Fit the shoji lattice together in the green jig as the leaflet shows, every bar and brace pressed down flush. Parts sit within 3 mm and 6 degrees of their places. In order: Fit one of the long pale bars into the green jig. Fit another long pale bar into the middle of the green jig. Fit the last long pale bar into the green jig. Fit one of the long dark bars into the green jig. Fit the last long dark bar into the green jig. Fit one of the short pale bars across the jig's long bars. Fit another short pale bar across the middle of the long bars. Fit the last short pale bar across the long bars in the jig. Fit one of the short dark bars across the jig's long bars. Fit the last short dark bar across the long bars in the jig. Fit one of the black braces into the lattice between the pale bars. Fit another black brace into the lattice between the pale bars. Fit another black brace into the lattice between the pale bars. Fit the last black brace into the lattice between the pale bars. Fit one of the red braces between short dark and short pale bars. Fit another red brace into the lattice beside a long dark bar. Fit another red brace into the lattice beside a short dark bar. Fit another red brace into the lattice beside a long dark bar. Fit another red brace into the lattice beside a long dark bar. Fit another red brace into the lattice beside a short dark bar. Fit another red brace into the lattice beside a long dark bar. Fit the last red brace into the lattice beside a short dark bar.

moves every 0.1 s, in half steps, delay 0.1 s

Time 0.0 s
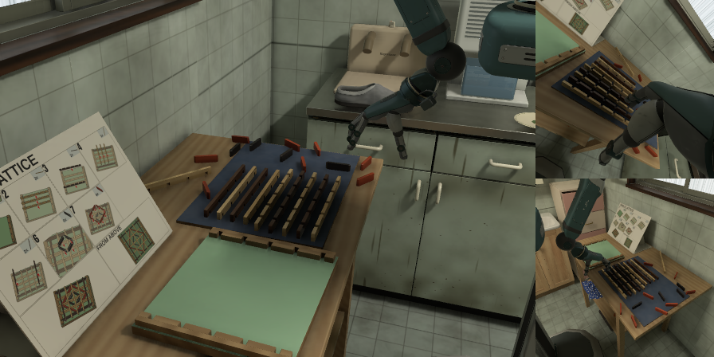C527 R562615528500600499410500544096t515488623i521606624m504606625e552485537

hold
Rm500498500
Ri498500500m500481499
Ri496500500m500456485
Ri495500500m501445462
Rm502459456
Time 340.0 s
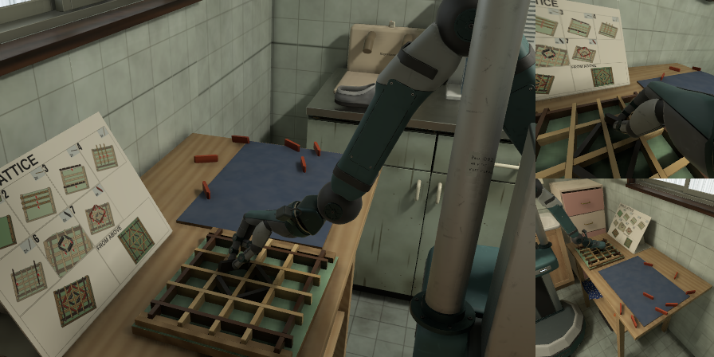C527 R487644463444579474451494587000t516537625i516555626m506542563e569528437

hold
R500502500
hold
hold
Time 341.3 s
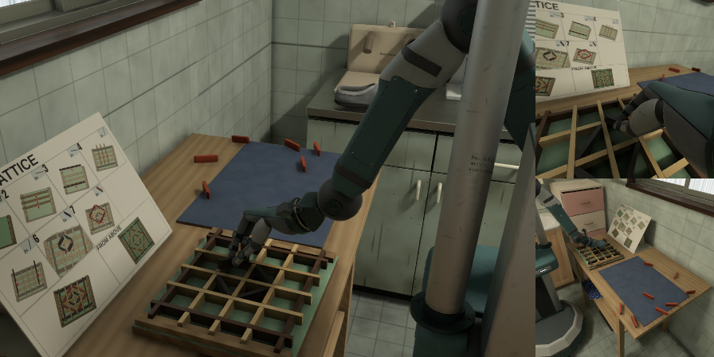C527 R487642463444579474451494587000t516537625i516555626m506542563e571527436

hold
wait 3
R502488507501500498500
R505478517502500497500
R510480536506502492500
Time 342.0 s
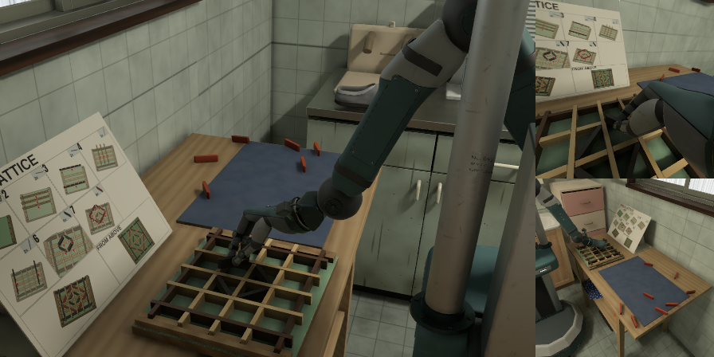C527 R487641464445580475452494587000t516537625i516555626m506542563e573525436

R514492554507502488500
R512498550506502489500
R510498533505502494500
R506498518
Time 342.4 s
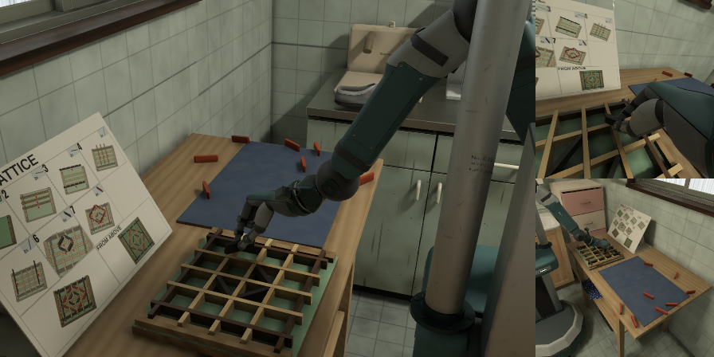C527 R490639474451584479452494588000t516537625i516555626m506542563e575525438

hold
hold
hold
B495500498
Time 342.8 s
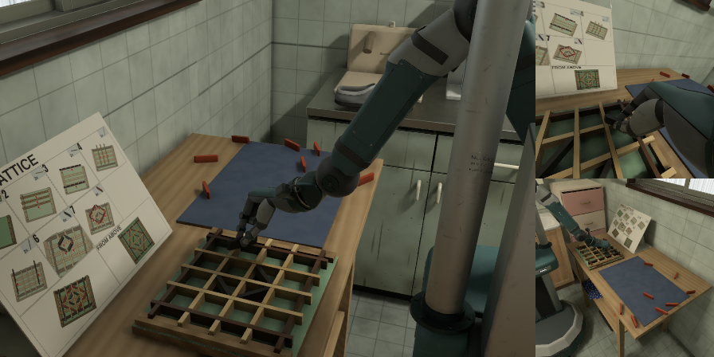C527 R490639475451585480453494588000t516537625i516555626m506542563e575525439

B483500493
B468500489
B458500490
B456500489
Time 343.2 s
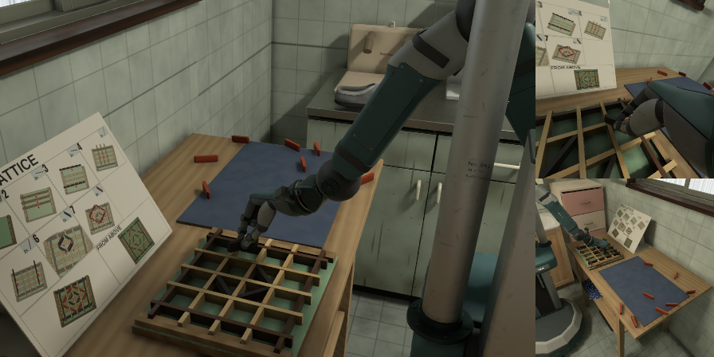C527 R490639469450585482457494590000t516537625i516555626m506542563e573525429

B463500490
B478499496
hold
hold
